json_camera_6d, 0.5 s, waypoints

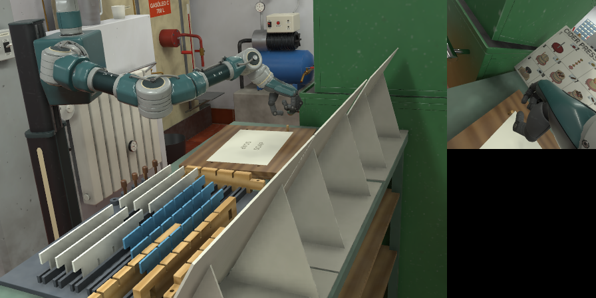R 202 -105 1665, 14 92 36, 99 -15 0, 8, tips 17 30 106, 18 64 107, 7 43 74, -10 40 66, -22 39 59. Base. Camera 551, -7 -94 -34
{"arm": {"position": [0.202, -0.105, 1.665], "rotation": [-0.058, -0.356, 0.933, 0.988, -0.155, 0.002], "gripper": 0.008, "thumb": [0.017, 0.030, 0.106], "index": [0.018, 0.064, 0.107], "middle": [0.007, 0.043, 0.074], "ring": [-0.010, 0.040, 0.066], "little": [-0.022, 0.039, 0.059]}, "base": [0.000, 0.000, 0.000]}

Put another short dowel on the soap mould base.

{"arm": {"position": [0.119, -0.115, 1.588], "rotation": [0.203, -0.374, 0.905, 0.970, -0.052, -0.239], "gripper": 0.009, "thumb": [0.017, 0.029, 0.107], "index": [0.018, 0.064, 0.107], "middle": [0.006, 0.043, 0.074], "ring": [-0.010, 0.040, 0.065], "little": [-0.021, 0.039, 0.059]}, "base": [0.000, -0.001, 0.000]}
